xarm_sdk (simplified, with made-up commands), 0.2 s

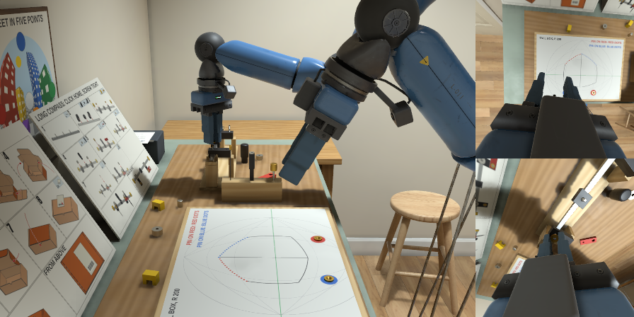R 593 -310 128, 0 0 -100, -71 -71 0, 16. L 433 244 250, 47 -6 -88, -14 -99 0, 40. Base. Camera 487 875 475, 3 -95 -32, -100 -3 -1
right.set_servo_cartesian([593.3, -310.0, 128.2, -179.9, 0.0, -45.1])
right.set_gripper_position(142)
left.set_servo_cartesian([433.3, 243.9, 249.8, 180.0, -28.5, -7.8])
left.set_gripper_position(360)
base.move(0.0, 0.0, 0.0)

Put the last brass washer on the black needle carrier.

right.set_servo_cartesian([591.3, -309.3, 119.9, -179.8, 0.0, -45.1])
right.set_gripper_position(0)
left.set_servo_cartesian([433.3, 243.6, 249.8, 180.0, -28.5, -7.8])
base.move(0.0, 0.1, 0.0)
